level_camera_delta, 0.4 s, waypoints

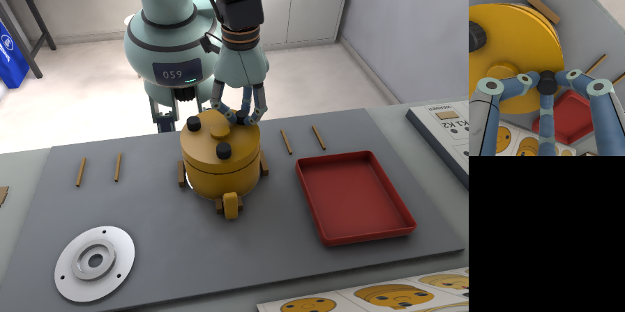R 6 375 445, 1 100 -1, 97 -1 25, 19, tips 0 -18 146, 16 10 147, -14 8 146. Base. Camera 518, -2 74 67, 100 2 0

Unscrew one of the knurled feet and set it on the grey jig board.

R499499501499398501485t500508496i487487492m515497493 B500500500
